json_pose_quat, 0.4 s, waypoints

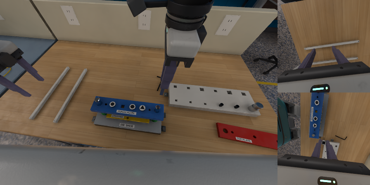R 357 -71 193, 0 -1 -100, 100 -10 1, 21. L 400 462 88, 0 0 -100, 99 -10 0, 73. Camera 141 3 449, 56 2 -83, 4 -100 0
{"right": {"position": [0.357, -0.071, 0.193], "rotation": [0.005, 0.741, 0.671, -0.002], "gripper": 0.021}, "left": {"position": [0.400, 0.462, 0.088], "rotation": [0.000, -0.743, -0.669, 0.000], "gripper": 0.073}}

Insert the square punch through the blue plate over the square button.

{"right": {"position": [0.314, 0.061, 0.198], "rotation": [0.002, 0.741, 0.671, 0.001], "gripper": 0.000}, "left": {"rotation": [-0.001, -0.743, -0.669, 0.000]}}
